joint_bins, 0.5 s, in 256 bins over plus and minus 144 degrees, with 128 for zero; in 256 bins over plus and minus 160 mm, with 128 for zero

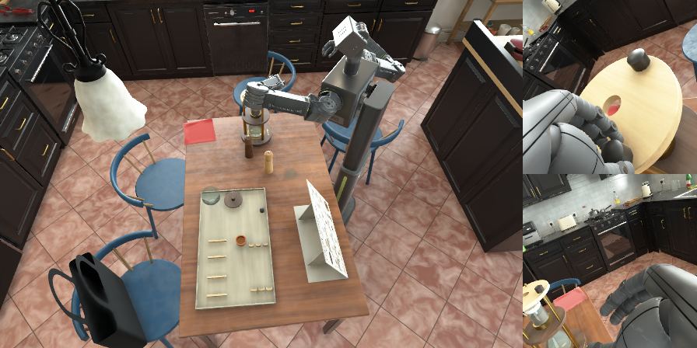R joints -49 43 67 130 120 -67 22, 301 -342 448, 8 86 -50, 100 -9 0, 27, tips 13 20 105, 18 59 106, 3 59 106, -11 60 102, -23 61 92. L joints 115 39 -126 130 51 -61 97, 459 101 346, 0 0 -100, -99 14 0, 17, tips 16 -24 104, 20 -53 105, 5 -53 105, -8 -36 47, -18 -35 43. Torso joints 862. Base. Camera -268 1220 1516, 32 -49 -81, -84 -55 0

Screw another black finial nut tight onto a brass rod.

128 128 128 128 128 128 128 86 128 128 128 128 128 128 128 128 128 128 128 128 128 128 128 127 127 129 128 129 124 133 75 131 145 133 129 117 131 128 119 131 128 128 128 128 128 128 128 128 128 128
